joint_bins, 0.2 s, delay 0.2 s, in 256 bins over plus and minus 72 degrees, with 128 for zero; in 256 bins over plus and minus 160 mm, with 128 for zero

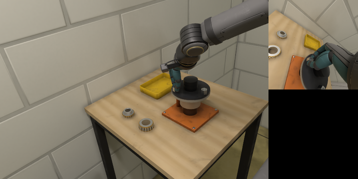R joints -9 4 14 114 -42 47 77, 472 85 127, -2 0 -100, 86 -51 -1, 4, tips 14 28 104, 13 52 105, 5 37 57. Torso joints 449. Base. Camera 67 561 504, 69 -52 -51, -65 -75 -12

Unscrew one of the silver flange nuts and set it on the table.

129 128 121 127 171 124 62 0 128 128 128 128 128 128 128 128 127 128 128 128 128
